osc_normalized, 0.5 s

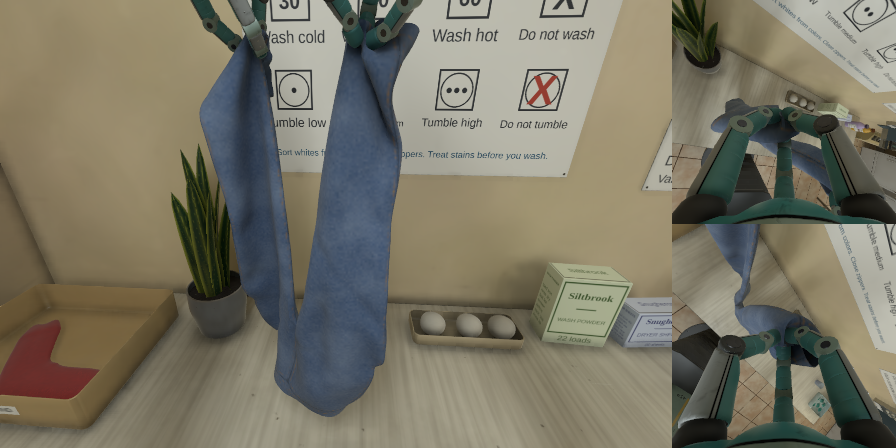R 482 1 1530, 52 11 -85, 40 -90 13, 2, tips 0 -12 145, 9 2 147, -6 3 147. L 575 147 1530, 60 -20 -77, 62 -48 61, 1, tips 0 5 146, 5 -6 146, -12 -6 144. Base. Head 4 24. Camera 118 8 1477, 91 6 -41, 7 -100 0

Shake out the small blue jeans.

[-0.070, 0.065, -0.003, 0.049, 0.031, -0.027, 0.45, 0.000, 0.000, 0.000, 0.000, 0.000, 0.000, 0.000, 0.000, 0.000, 0.025, 0.008, -0.003, 0.034, -0.006, -0.128, 0.49, 0.000, 0.000, 0.000, 0.000, 0.000, 0.000, 0.000, 0.000, 0.000, 0.000, 0.000, 0.000, 0.000, 0.000]
